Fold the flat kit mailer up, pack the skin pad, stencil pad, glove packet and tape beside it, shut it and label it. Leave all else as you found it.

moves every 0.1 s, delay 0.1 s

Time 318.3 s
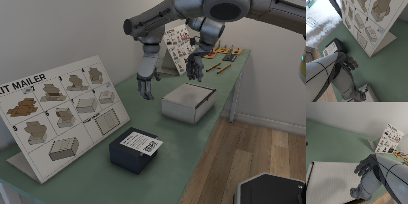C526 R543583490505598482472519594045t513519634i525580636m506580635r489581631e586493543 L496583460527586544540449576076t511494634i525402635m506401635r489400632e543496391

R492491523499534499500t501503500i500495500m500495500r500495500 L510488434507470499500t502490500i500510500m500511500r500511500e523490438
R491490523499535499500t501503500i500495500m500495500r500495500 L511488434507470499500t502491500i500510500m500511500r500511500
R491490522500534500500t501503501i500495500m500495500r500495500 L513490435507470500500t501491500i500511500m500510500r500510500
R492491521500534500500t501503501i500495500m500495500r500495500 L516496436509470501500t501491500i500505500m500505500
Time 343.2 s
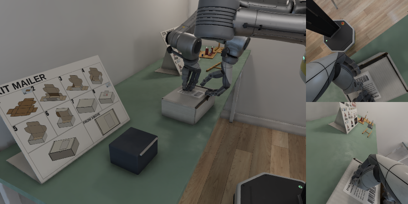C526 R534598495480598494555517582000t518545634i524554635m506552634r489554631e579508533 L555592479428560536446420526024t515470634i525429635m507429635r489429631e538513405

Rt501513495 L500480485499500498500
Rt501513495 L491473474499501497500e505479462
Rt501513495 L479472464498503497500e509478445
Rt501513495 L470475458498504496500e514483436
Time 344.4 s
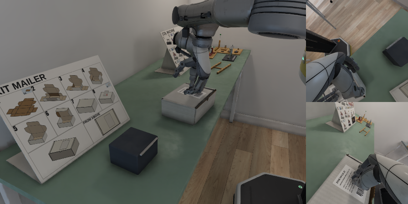C526 R543596488479598494555517582000t518546634i525555635m506553634r489555631e580506533 L521569438443573538439432540057t513486634i525412635m507412635r489412632e554501354

R509511495t501512496 L487496490
R504510499t501512495
Rt501512495
R502502499499500501500t501512495
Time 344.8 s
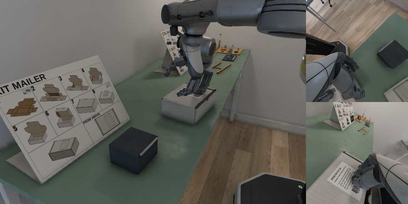C526 R546598487478597494555517582000t518545634i525554635m506552634r489555631e579505531 L515568434445574538439433541063t512489634i525409635m507410635r489409632e556501351

R501495497498500503500t501513495
R496494491t501512495
R490497484t501512496
R491504485499500500500t501512496
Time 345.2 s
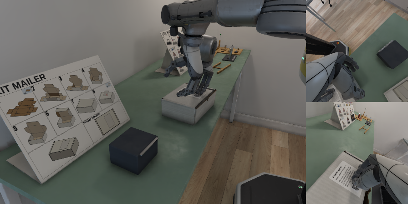C526 R544597484476597493554520582000t518546633i525555635m506552634r489555631e580504531 L515568434444574538439433541063t512489634i525409635m507410635r489409632e556501351

R496510492t501512496
R500509499t501512495
Rt501512495
R501502502t501512495
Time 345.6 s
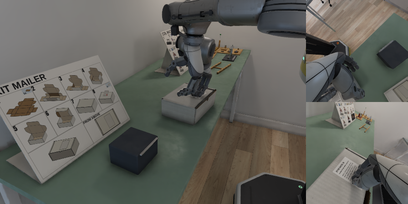C526 R543598481475597492555520581000t518545634i525554635m506552634r489555631e578507527 L516568434444574538439433541063t512489634i525409635m507410635r489409632e556501351

R503495505t501513495
R513494519t501513495
R524496534t501512496
R523503532t501512496
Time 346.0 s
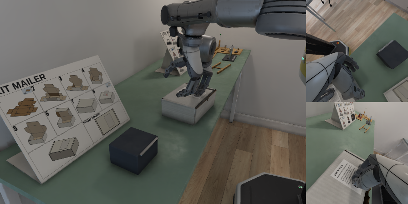C526 R545597486476597492554521581000t518546633i525555635m506552634r489555631e579505530 L515569434445574538439433541063t512489634i525409635m507410635r489409632e556501351

R513509517t501512496
R504509504t501512495
Rt501512495
Rt501513495
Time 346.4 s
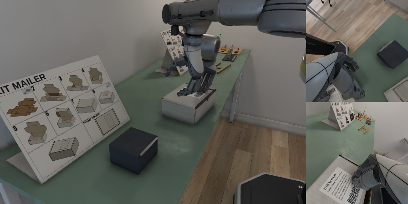C526 R550598492475596492554521581000t518545634i524554635m506552634r489554631e582504538 L516568434444574538439433541063t512489634i525409635m507410635r489409632e556501351

Rt501513495
Rt501513495
Rt501513496
Rt501513496
Rt501513495
Rt501513495 L501499501
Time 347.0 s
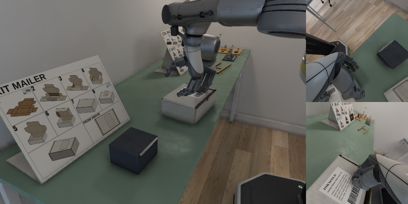C526 R550598492475597492554521581000t518545634i524553635m506551634r489554631e582504538 L515568434444574538439433541063t512489634i525409635m507410635r489409632e556501351

Rt501513495 L501499502
Rt501513495 L501499502499500500500
Rt501513495 L501499501
Rt501513495
Rt501513495
R501501500t502520492i498490496m500497499
R501490501t504532484i496483492m499494497
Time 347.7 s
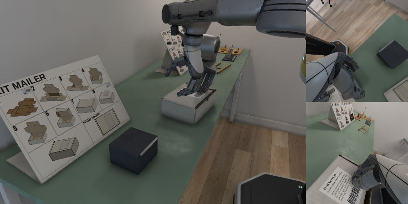C526 R550598492475597492554521581000t518545634i524553635m506551634r489554631e582504538 L516568434444574537439433542063t512489634i525409635m507410635r489409632e556501352

R504477504500499499500t504531484i496484492m499495497r500503501
R510468509500496499500t499508495i499500498m500509501r500514502
R517467514499492497500t495475502i502523502m501533505r500525501
R522468521499488495500t494464502i501531500m501535503r500527500
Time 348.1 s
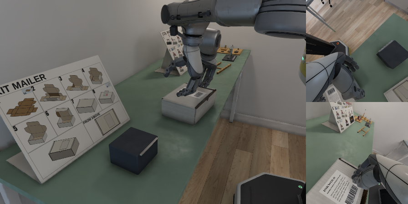C526 R551591493477597491553520583000t519550632i526558636m505552633r489560632e584499541 L515568434445574537439433542063t512489634i525409635m507410635r489409632e556501352

R525470524499486494500t494465502i500527500m501522500r500517499
R526470525499485493500i498515498m500512498r500512499
R526471525499485493500e524477527
R527471525499485493500e526478527
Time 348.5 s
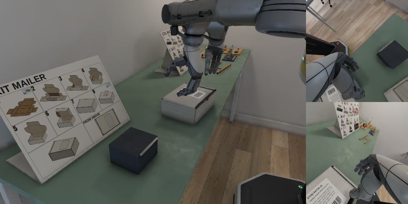C526 R561578502486598486538518591059t512513634i526589636m507587636r489587632e592489553 L515568434445574537439433542063t512489634i525409635m507410635r489409632e556501351

R523475521499488494500
R514485512500493497500 L502499501500500500500
hold
hold
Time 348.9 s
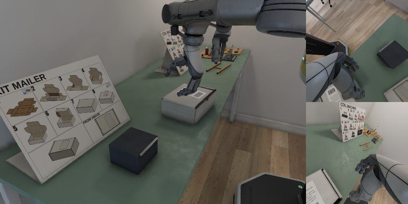C526 R570569510495598483523518596065t512511634i525591635m506591635r489591632e601481562 L516568434445574537439433542063t512489634i525409635m507410635r489409632e556501351

hold
hold
hold
hold
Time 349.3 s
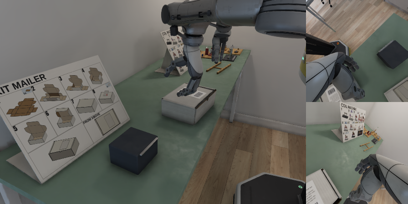C526 R569569510495599484523517596065t512511634i525591635m506591635r489591632e601481562 L515568434445574538438433542063t512489634i525409635m507410635r489409632e556501351

R502500501
hold
L501499500
hold
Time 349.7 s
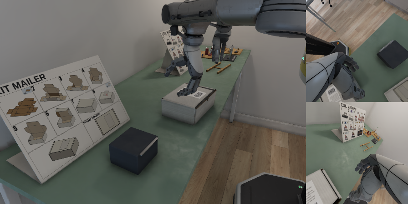C526 R570569510495599484523517596065t512511634i525591635m506591635r489591632e601481562 L515568434445574538439433542063t512489634i525409635m507410635r489409632e556501351

hold
hold
hold
hold
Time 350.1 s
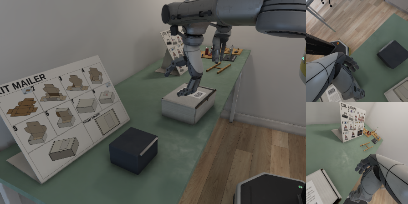C526 R570569510495599484523517596065t512511634i525591635m506591635r489591632e601481562 L515568434445574538439433542063t512489634i525409635m507410635r489409632e556501351

done
